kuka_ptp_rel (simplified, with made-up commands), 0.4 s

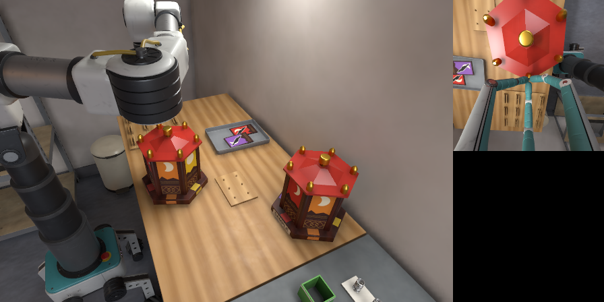R joints 89 42 -85 114 -90 94 102, 412 -95 231, 0 0 -100, -87 50 0, 3, tips 0 -6 200, 8 5 199, -7 4 200. Torso joints 434. Camera 254 -837 674, 38 68 -63, 88 -48 1

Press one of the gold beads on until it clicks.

PTP_REL {A1 -0.36, A2 0.26, A3 -0.19, A4 0.14, A5 -0.40, A6 -0.30, A7 -0.14}
GRIP(0.0)
SET_thumb({thumb_x 0.0, thumb_y 3.7, thumb_z -1.4})
SET_index({index_x -3.6, index_y -2.7, index_z 0.2})
SET_middle({middle_x 2.0, middle_y -1.6, middle_z -0.7})
